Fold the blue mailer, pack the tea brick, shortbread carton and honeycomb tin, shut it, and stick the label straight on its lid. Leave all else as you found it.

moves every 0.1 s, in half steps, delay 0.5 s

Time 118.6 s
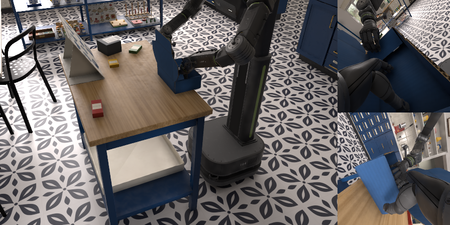C536 R496704648470584454550473418048t513511604i517573605m503570606r490571602l477573592e536655744 L515713615496600501554503416081t513510602i518411604m503411605r489410602l476412586e572635546

R505516487520534518500t500508499i500493500m500497499
R501508494509522511500t502522494i500485499m500493498
R500500500500508504500t503535487i500478497m501489497
Rt504530487i500480496m501489497
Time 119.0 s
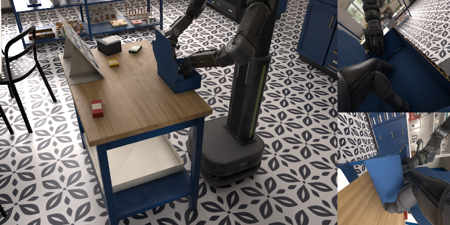C536 R496707648449579466545490411043t513514604i518572605m503567605r490565602l477567592e541657745 L515713614497600501554502416081t513510602i518411604m503410605r489410602l476412586e572635546

Rt503525489i499482495m500489498r500498500l500498500
Rt501516494i499487497m500492499r500493500l500493500 Lm500509503
Rt501517494i499487497
Rt503527487i500482495m500491498
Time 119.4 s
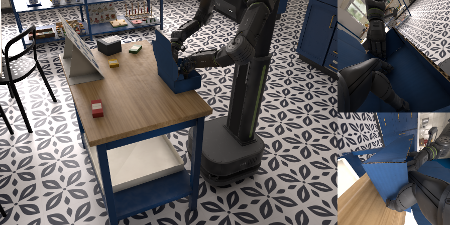C536 R497709646439577481531501405026t513526602i518565605m503563604r490564602l477565592e554664737 L515713614497600501554502416081t513510603i518411604m503410605r489410602l476412586e572635546

R500500498t504529485m500491497
Rt504532484i500480494m500488497r500497500l500497500
Rr500496500
hold
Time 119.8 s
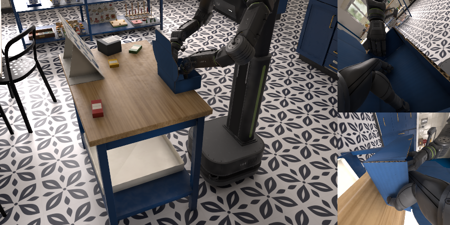C536 R496709647439577480531500405019t513528602i517560605m503559604r490560602l476561592e554664738 L515713614496600501554503416081t513510602i518411604m504411605r489410602l476412586e572635546

Rt504530483 Lm499509501
Ri500488495m501493497 Lm499508501
Rt504529484i500489496m501491497r500495498l500497500
Rt504528484l500496500
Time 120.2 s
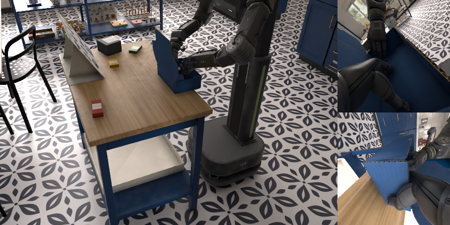C536 R496709647439577480531500405015t513529603i517557604m503556604r490556602l476557592e554664738 L515713614496600501554503416081t513510602i518411604m504411606r489410602l476412586e572635546

Ri499488496 Lm500505502
Rt504529483i499489496
Rm500491496l501497499 Lt499496501m500504502
hold
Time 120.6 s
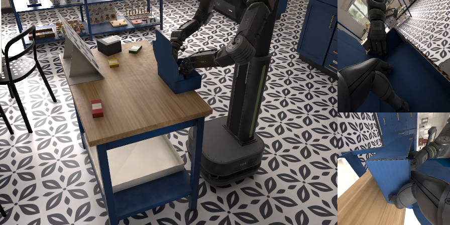C536 R496709647439577480531500405005t513534602i518550603m503552603r490554602l476556592e554664738 L515713614496600501554503416081t512510602i518411604m503413605r489410602l476412586e572635546

Lt500496501
Rl501499500 Lm500503501
hold
Lm500502501
hold
Lt500497500m500502501
Lm500501501
Ri499490496l500498500 Lt501496500
Lt501496501
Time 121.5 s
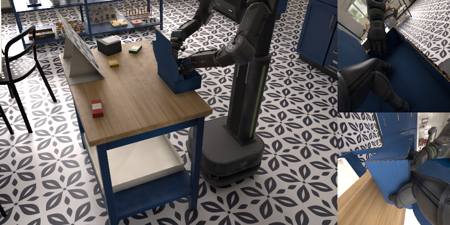C536 R496709647439577480531500405004t513533602i518549603m503551604r489552601l477552592e554664738 L515713614496600501554503416081t512509603i518411604m503412605r489410602l476412586e572635546

Lm500501502
Rm501491496l500498499
Lm499500501
hold
Lm499499501
Rt504529483l501498500
R502500496496498498500 Lt502497501
R502502498490492497500 Lm499499501
R500506500485488496500 Lm499498501
R498512500i500491497
R500516500
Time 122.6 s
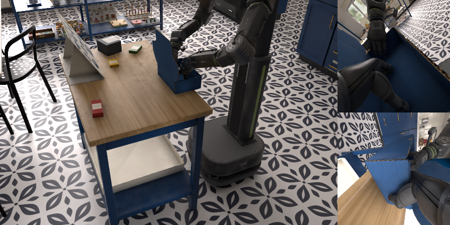C536 R496709647439577480531501405004t513533602i517549603m503550604r489552601l476552591e554664738 L515713614496600501554503416081t512509603i518411604m503412605r489410602l476412586e572635546

R500522500 Lm499497500
R500526500
Rt506531481i499488494m500492497l501497499 Lt503498501
R500524498496494498500 Lm500498500
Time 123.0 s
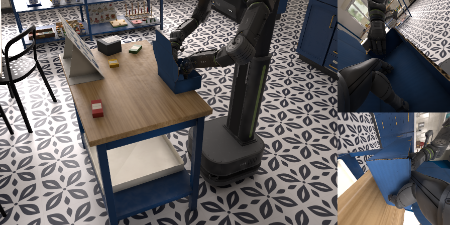C536 R496709647441576474535495406004t513533602i517549603m503550604r490552601l476552592e551662740 L515713614496600501554503416081t512509603i518411604m503412606r489410602l476412586e572635546

R500524498488488497500 Lt504498500
R498524498484482498500 Lt504499500
R498524500484484498500 Lm501498500
Rt507532481 Lt504498501
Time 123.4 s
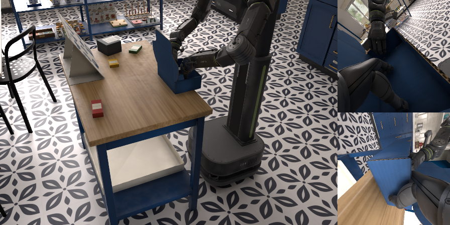C536 R496710647441577474534495406004t511533602i518549603m503550604r489552601l476552592e549661741 L515713614496600501554503416081t512508603i518411604m503411606r489410602l476412586e572635546

hold
Rl501498500
R498522498 Lt504500500
hold
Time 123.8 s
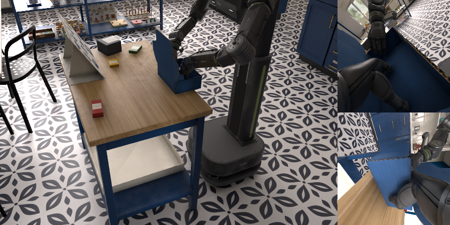C536 R497710647444577470537490408004t511531603i517547602m503549604r490551601l476552592e546659743 L515713614496600500554502416081t512508603i518411604m503410605r489410602l476412586e572635546

Rl501496499
hold
Rt507529484i500491496m501494497 Lt504500500m501500500
Rt506522490i500495498m501496498r500499500l501497499
Rt505516494i500498500m501498499 Lt505499500m500501500
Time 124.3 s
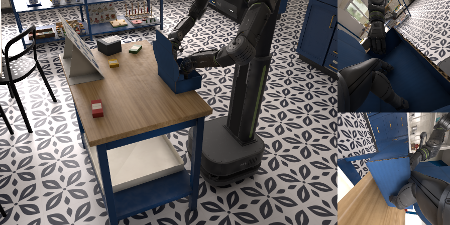C536 R497710647446578469536488408004t510532602i517548603m503550604r489552601l476553592e544658744 L516713614497600500554502416081t513507603i518411604m503409605r489410602l476412586e572635546

Rt504512496i501500500m501499499l501498500
Rt504510497i500501500r500499500 Lm500501501
Rt504508498i500502500m500499500l501498500 Lt504499501
Rt504507498r501500500 Lt503499501
Rt504506499i500502501m499500500 Lm500502501
Rt503505499
Ri500502501 Lt503499500
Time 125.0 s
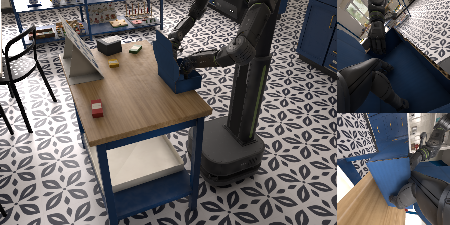C536 R497710647446578469536488408005t510532602i517549603m504550604r489552601l476553592e544658744 L516713614497600500554502416081t514507603i518411604m504409605r489410602l476412586e572635546

Rt503505499r499500500
Rt503504499m501501500 Lm500502501
R498518500t502501500m501502501r499501500l501500500
R498516500t502496501i501502501m500503501r500502500l500503500
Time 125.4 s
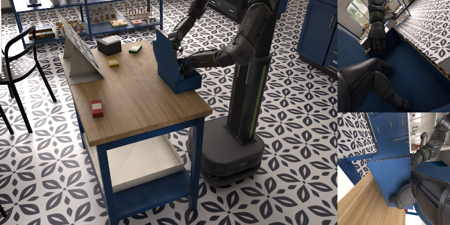C536 R497710647446578469537489408007t510531603i517551603m503550604r490552602l476553592e544658744 L516713614497600500554502416081t514507603i518411604m504410605r489410602l476412586e572635546

Rt502494501m500503501r500503501l501503500
Rl500503500 Lm500503501
Ri500501500
Rt500499500
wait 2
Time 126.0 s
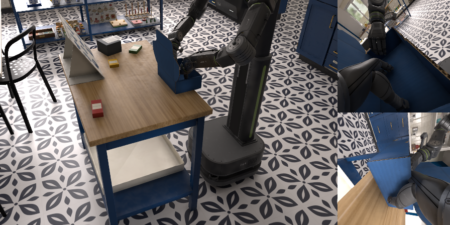C536 R497710647446578469537489408011t511529604i517553605m504552605r489553602l477553592e543658744 L516713614497600500554502416081t514507603i518411604m504409605r489410602l476412586e572635546

Lm499503501
hold
Lm499504501
hold
hold
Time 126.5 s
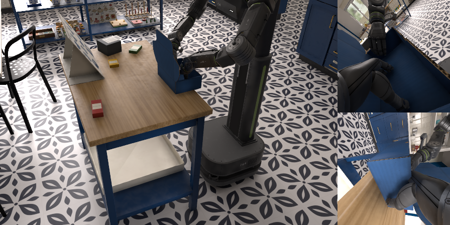C536 R497710647446578468538488408018t513524604i518555605m504554605r489555603l477556592e543658744 L515713614497600500554502416081t514507603i518411604m504410605r489410602l476412586e572635546

hold
hold
hold
hold
hold
hold
hold
hold
Lm499505501
hold
hold
hold
Lm500505502
hold
hold
hold
hold
Lm499505501
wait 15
Lm500505501
hold
hold
R498514500495494507500r500498500l500499500 L500510500
R500508498501498508500t500505500i500495500m500495500r500494500l500494500 L502480496500496498500
R502500496507502509500 L503444494500492500500
R501494494512508513500i500495500m500495500r500494500l500494500 L505406495502486502500m499504500
R502488496514512512500i500495500m500495500r500494499l500494500 L512388497507480505500t498502501m500498499
R502486498511510511500t500499500i500495500m500495500r500499499l500494500 L519384490509478507500t497503501m500496499
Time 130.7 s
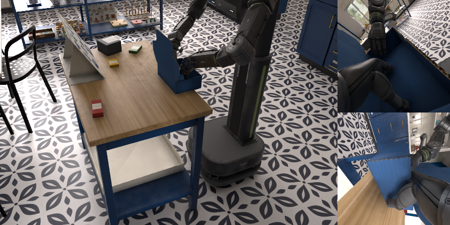C536 R497710647446578467538488408018t513524604i518555605m504554605r489555603l477556592e543658744 L515713614496600500554502416081t514507603i518411604m503410605r489410602l476412586e572635546

Ri500495500m500495500l500497499 L526390479509476509500t497503500
Ri500494500m500494500l500500499 L534416452507476509500t498502500e578456458
Rt500507498i500499499m500499499l500499499 L541446425507476509500m500499500e596450458
Rt500514496i499497498m500499498 L547472404509476509500
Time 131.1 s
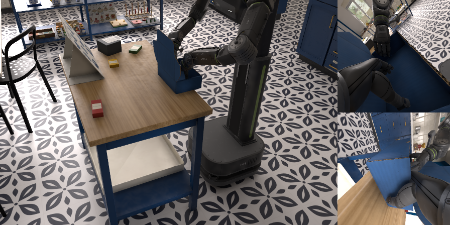C536 R496710647444578472536493407010t513527605i518550605m504550605r489550603l477551592e547661742 L515706613497600500557502418081t516506603i518411604m503415606r489410602l476412586e575633543

R500500500t501519494i499495497m500498498r500499500l501500500 L550484395509476509500
R494500499m500496498l501500500 L551490391509476507500
R486500498i500493497l501499500 L551492391507476507500
R467500496500502500500t501515495m500495497r501499500l500499500e480506484 L549492391507476507500
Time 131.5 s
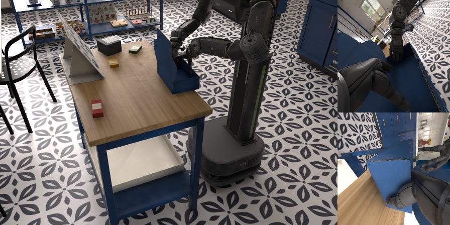C536 R496708646439577479533500405008t513525605i518545606m503545606r489549602l477547592e552663739 L519688610492600504568509427081t513510603i518411604m503411605r489410602l476412586e585627536

R451500494e467506480 L546492398507478509500
R433500492l500498499e453504475 L533494425505484507500
R420500489500502500500 L517496460502490504500
R416500490 L507500487
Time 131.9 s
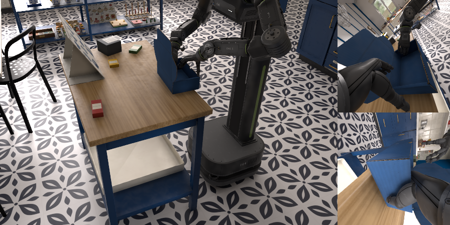C536 R496708646439577479533500405005t513528604i517545605m503546606r489548602l477547592e552663739 L527684593486599508576516438081t513510603i518411604m503411605r489410602l476412586e604618531

R418498490498502500500
R431498492498502500500 L502500502
R445498493
R461498497
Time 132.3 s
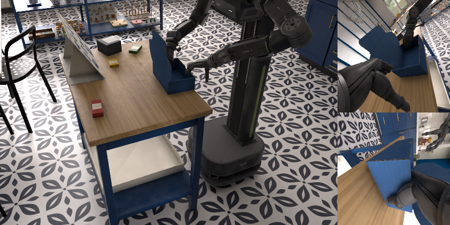C536 R489708645439577480532500405005t513528605i518545605m503546605r490548602l477547592e547664736 L534682576480597510583523448081t513510603i518411604m503411605r489410602l476412586e619608530

R473498497t501512496i499495498m501497498r500499500l499500500
Rt500504499i500498499m500499499l499500500
Rt500499500i500501500m500501500r500501500l500501500
Rt500499500i500501500r500502500l500501500
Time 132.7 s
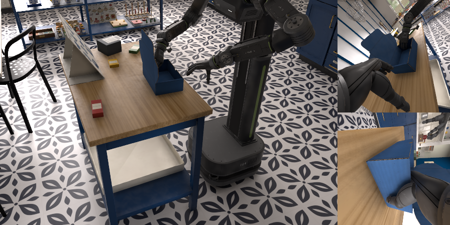C536 R475708643439577480531500405005t513528605i518545605m503546605r490548602l477547591e536663731 L535682574479597510584523450081t513510603i518411604m503411605r489410602l476412586e621607531

Rt500498500i500502500m500502500r500503500l500502500
Rt500498500i500503500m500503500r500503500l500503500
Rt500495500i500508500m500507500r500506500l500506500
Rt500492499i500512500m500511500r500509500l500510500
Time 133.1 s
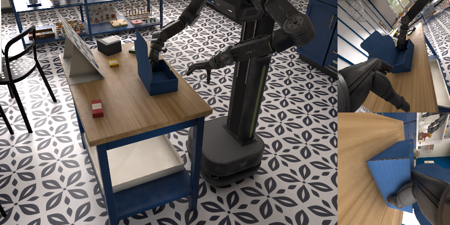C536 R469708642439577480531500405006t513528605i518545605m503546605r490547602l476547591e532662729 L535682574479597510584523450081t513510603i518411604m503411605r489410602l476412586e621607531

Rt500494500r500508500
Rt500497500l500508500
hold
Rt500501500
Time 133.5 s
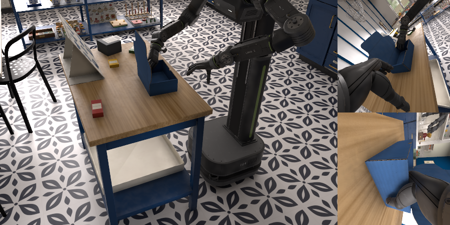C536 R469708642439577480531500405011t513525605i518548605m503548605r490550602l477549591e532662729 L535682574479597510584523450081t513510603i518411604m503411605r489410602l476412586e621607531

R500492502t500499500i500502500m501502500r499503500l500503500
R500460502t500497500i500504500m501504500r499505500l500504500
R500428502
R502434502
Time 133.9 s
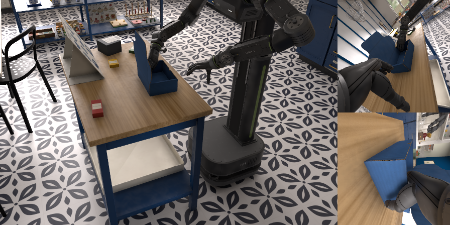C536 R469708642439577480531500405028t513518605i518559605m503559605r490559602l477559591e532662729 L535682574479597510584523450081t513510603i518411604m503411605r489410602l476412586e621607531

R502460502
Rt500499500
hold
hold
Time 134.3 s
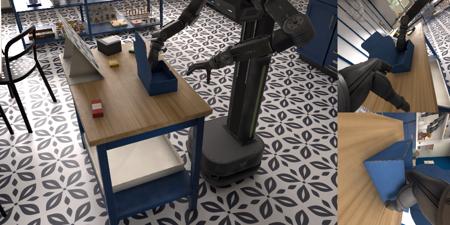C536 R469706642439577480531500405031t513518605i518561605m504561605r489562602l477563592e532662730 L535682574479597510584523450081t513510603i518411604m503411605r489410602l476412586e621607531

hold
hold
hold
R502498504 L500500504
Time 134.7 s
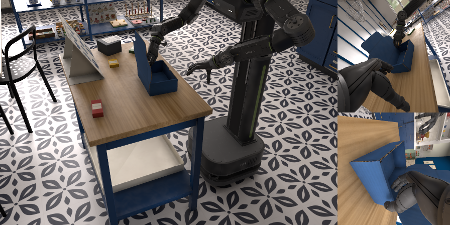C536 R469698642439577480531500405035t513516605i518563605m504563605r489564602l477565591e531661731 L535682574479597510584523450081t513510603i518411604m503411605r489410602l476412586e621607531

L501500506
hold
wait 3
R500476502496514497500t500494500i500505500m500506500r500505500l501504500e517512488
R498454504493528491500t500489500i500511500m500511500r500511500l500511500
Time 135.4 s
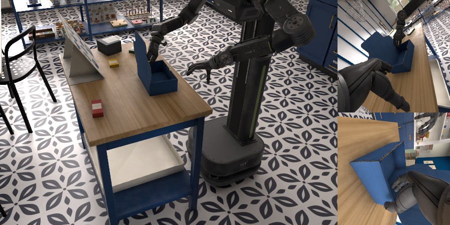C536 R469698642439577480531500405036t513515605i518563605m504563605r489564602l477565591e531661732 L535682574479597510584523450081t513510603i518411604m503411605r489410602l476412586e621607531

R499438512489540489500t500484500i500516500m500516500r500516500l500514498
R499438522488544487500t500485500i500515500m500515500r500515500l500512497
R499450538488544487500l500507497 L502498502
R498462553488544487500
R497474563487544490500
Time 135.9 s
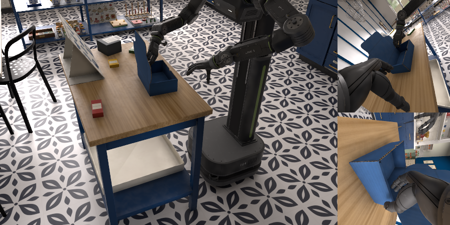C536 R469697642439577481529499404037t513514605i518564605m504564605r489565602l477566592e532661731 L535682575479597510583523450081t513510603i518411604m503411605r489410602l476412586e621607531

R498480567487544490500
R496486569488544487500
R494490569488544487500
R490496570488544487500e549514486
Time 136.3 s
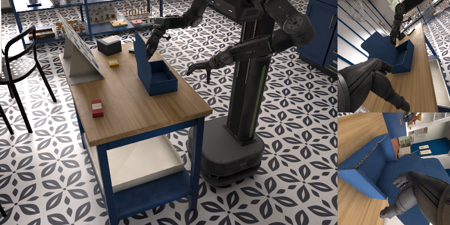C536 R469687645441580490505491401072t513497605i518582605m504582605r489583602l477581590e538664729 L535682574479597510583523450081t513510603i518411604m503411605r489410602l476412586e621607531

R486502568488544487500e544514481
R482506567488544487500
R478512567488544487500
R478514565489544489500
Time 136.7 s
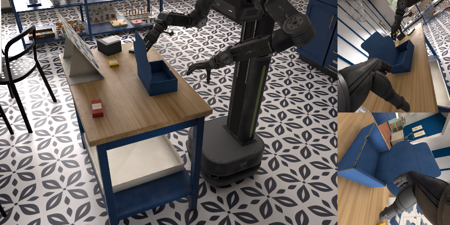C536 R468684656446584498479484403075t513496605i518583605m504583605r489584602l477582589e546666730 L535682575479597510584523450081t513510603i518411604m503411605r489410602l476412586e621607531

R476516565488544487500
R475516563488544487500
R475516563488544487500
R475516563488544487500
